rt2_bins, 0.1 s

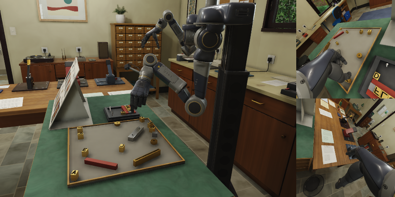R 340 -401 312, 0 0 -100, 97 -26 0, 96, tips 15 -12 123, 21 106 124, 4 106 125, -13 107 122, -28 104 102. L 393 230 81, 14 -3 -99, -20 -98 0, 17, tips 15 -24 124, 15 -69 126, 6 -43 74, -10 -40 66, -22 -39 59. Base. Camera 297 1156 446, 3 -95 -32, -100 -4 2

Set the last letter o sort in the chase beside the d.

0 128 128 128 128 128 128 0 128 128 128 128 128 128 128 128 128 128 128 128 128 128 128 126 130 128 127 127 136 209 128 128 128 128 128 128 128 128 128 128 128 128 128 128 128 128 128 128
